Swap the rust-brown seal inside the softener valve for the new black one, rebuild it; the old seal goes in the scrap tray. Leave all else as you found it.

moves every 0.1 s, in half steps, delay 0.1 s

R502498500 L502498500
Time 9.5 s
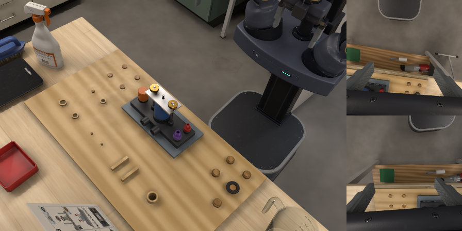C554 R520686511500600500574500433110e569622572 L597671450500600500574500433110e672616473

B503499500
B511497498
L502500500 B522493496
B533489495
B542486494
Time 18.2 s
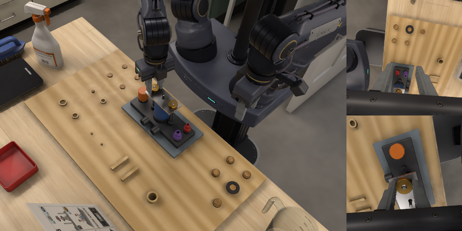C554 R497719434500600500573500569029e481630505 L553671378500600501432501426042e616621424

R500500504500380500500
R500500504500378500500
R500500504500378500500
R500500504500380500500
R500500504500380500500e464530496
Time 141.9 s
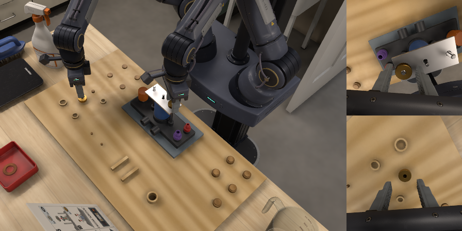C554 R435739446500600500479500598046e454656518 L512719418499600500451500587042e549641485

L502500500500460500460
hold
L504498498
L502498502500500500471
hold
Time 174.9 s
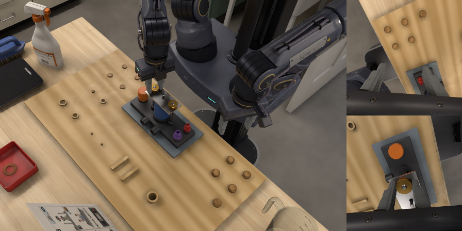C554 R497719434500600499592500538029e485628504 L553701385500600500404500473066e617621425

R500500506502620500500
R500500506500620500500
R500500506500618500500
R502500506500620498500
R502500506500618498500
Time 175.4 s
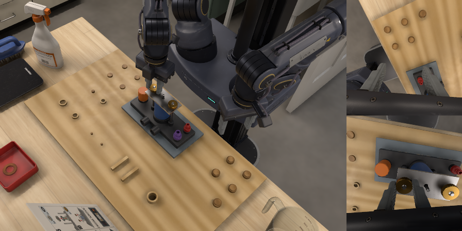C554 R497719434499600499571500430029e493624504 L553701385500600500404500473066e617621425

R502500506500620498500
R502500504500618498500
R502500504500618498500
R504500504500620500500e516494496
R504500504500620500500
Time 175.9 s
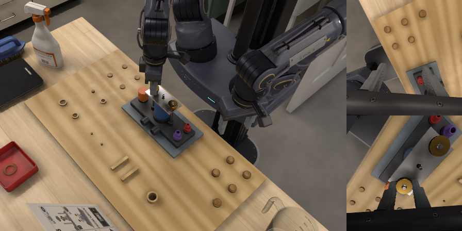C554 R497719434500600500484500401029e498622503 L553701386500600500404500473066e617621425

R502500502500620500500
R502500502500620498500
R502500502500618500500
R502500502500616500500
R502500502500598500500e532494490
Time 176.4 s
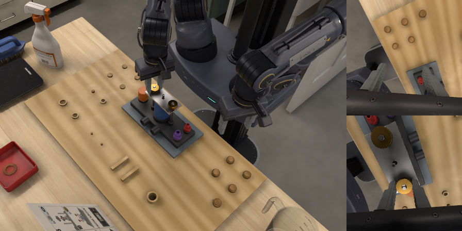C554 R497719434500600500403500476029e505620501 L553701386500600500404500473066e617621425

R502500502500568500500e544492486
R500500502500540500500
hold
R500498502
hold
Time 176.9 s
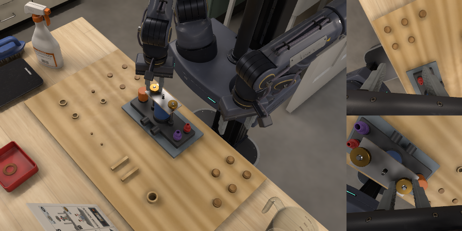C554 R497719434500600501400500508029e510619499 L553701385500600500404500473066e617621425

R500498502500500500514
R500498502500500500513
hold
hold
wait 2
R502496502e510498500
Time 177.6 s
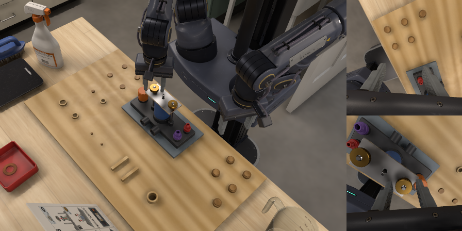C554 R497719434500600501400500508042e510619499 L553701385500600500404500473066e617621425

R502474502e520494508
R498450508500496500505e524490522
R486438532498474500500e506488552
R472444560500446500512
R458454588500420500500
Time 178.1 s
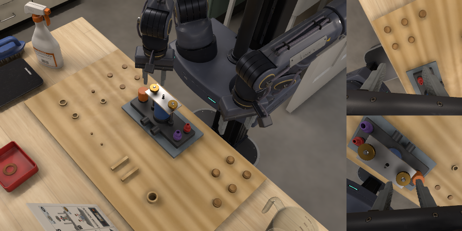C554 R496711436500600500400500501042e514618504 L553701385500600501404500473066e617621425

R450462604500406500509
R448466610500402500500
R450468610500400500504
R456472596500412500500
R466478576502432502500
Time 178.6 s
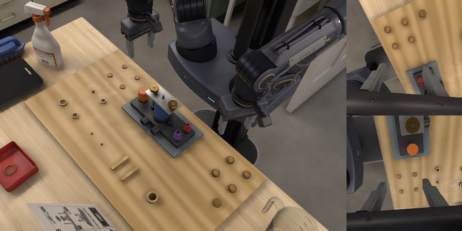C554 R483700464501600499436500423066e507620537 L553701386500600501404500473066e617621425

R480486546502460502500
hold
R500500502502498500500
hold
hold
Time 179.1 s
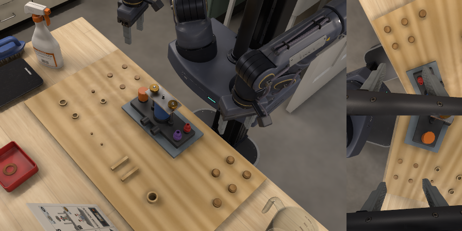C554 R479698471500600500456500410066e507621542 L553701386500600500404500473066e617621425

hold
hold
R502498500
hold
hold
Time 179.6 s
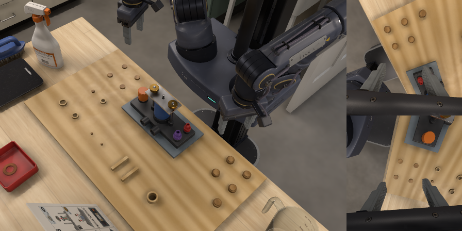C554 R479698471500600500456500410066e507621542 L553701386500600500404500473066e617621425

hold
hold
hold
hold
hold
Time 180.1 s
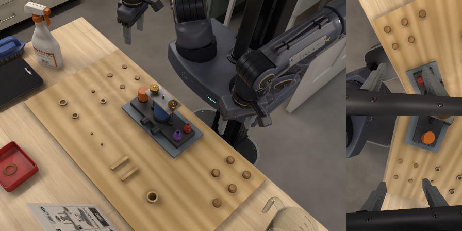C554 R479698471500600500456500410066e507621542 L553701386500600500404500473066e617621425

done
